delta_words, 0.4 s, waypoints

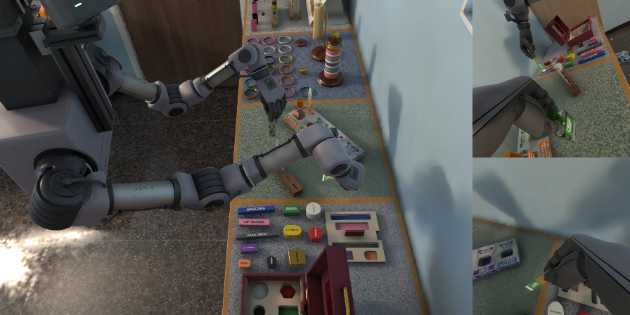R 206 917 677, -25 84 48, 93 34 -11, 0, tips 14 42 124, 21 53 125, 5 53 125, -12 43 55, -28 40 51. L 20 954 984, 4 100 -8, -52 9 85, 14, tips 15 -30 124, 22 -59 126, 5 -59 125, -11 -53 122, -30 -54 110. Base. Camera 1083, -8 77 64, 99 11 0

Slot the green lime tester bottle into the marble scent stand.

R right 36 up 38 near 24 tipnear 19 ccw 16 tipright 19 open 1t501513495i499492497m500494497r500500500l500500500 L right 117 up 8 away 11 ccw 24 tipright 1 close 14t503477492i499516494m500507497r500500500l500500500 B500500500
